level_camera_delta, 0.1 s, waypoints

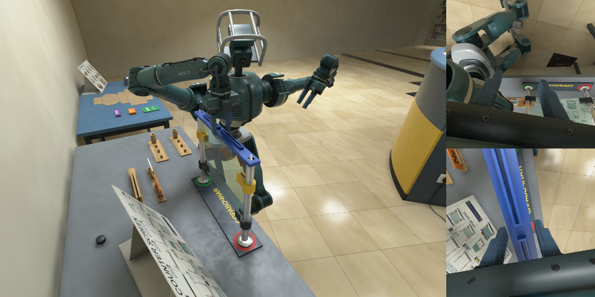R -7 342 688, 1 100 2, 89 -1 45, 42. L 384 382 1046, -43 90 -4, 11 1 -99, 56. Base. Camera 721, 0 52 85, 100 0 0

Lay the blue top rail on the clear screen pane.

R500499500500500500518 L500500500500499500500 B500500500
